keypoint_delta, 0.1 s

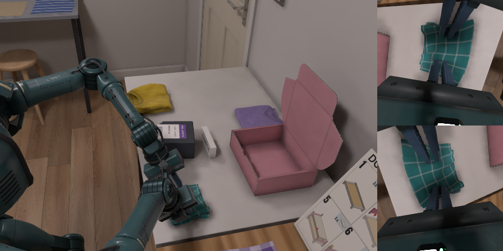R 18 808 642, 34 85 41, 87 -45 21, 8. L -2 807 718, 49 85 -22, -87 44 -21, 9. Base. Camera 830, 2 61 79, 100 -3 0

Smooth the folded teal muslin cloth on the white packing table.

R500501501496502498504498500 L501501500496502499504498501 B500500500
